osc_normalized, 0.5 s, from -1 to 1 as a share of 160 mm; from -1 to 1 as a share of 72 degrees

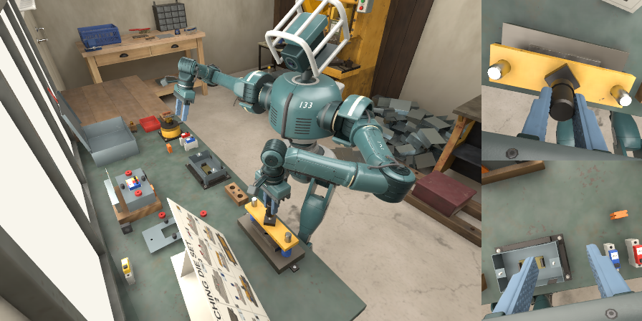R 315 -422 258, 30 -8 -95, -27 -96 -1, 56. L 436 143 171, -1 0 -100, -28 -96 0, 24. Base. Camera 912 450 788, -59 -53 -61, -65 76 -3

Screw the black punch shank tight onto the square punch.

[0.000, 0.000, 0.000, 0.000, 0.000, 0.000, -0.01, -0.012, -0.012, -0.067, 0.000, 0.000, 0.000, 1.00, 0.000, 0.000, 0.000]
